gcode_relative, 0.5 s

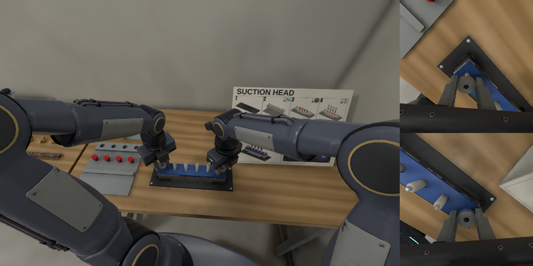R 391 77 68, 0 1 -100, 86 -52 0, 29. L 326 279 75, 1 0 -100, 85 -52 1, 28. Base. Camera 46 29 632, 63 24 -74, 36 -93 0

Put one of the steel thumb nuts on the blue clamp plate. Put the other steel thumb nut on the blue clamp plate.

T1 G91 G1 X-0.1 Y-0.4 Z0.1 A0.0 B0.0 C0.0 S0.7
T2 G91 G1 X3.6 Y3.3 Z0.6 A0.0 B0.0 C0.0 S0.0
